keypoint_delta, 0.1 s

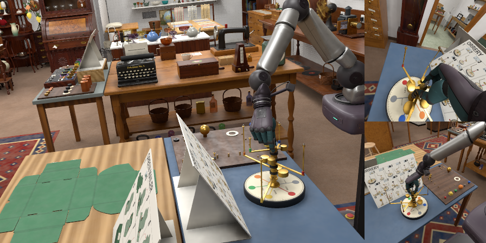R 254 565 1141, 21 97 -10, -37 -1 -93, 7, tips 15 30 124, 16 61 125, 7 45 62, -10 42 56, -22 41 51. Base. Camera 736, -3 36 93, 100 9 0

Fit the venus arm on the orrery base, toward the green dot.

R500500500498501493503501507t501509498i501491498m500499501r500500500l501499500 B500500500
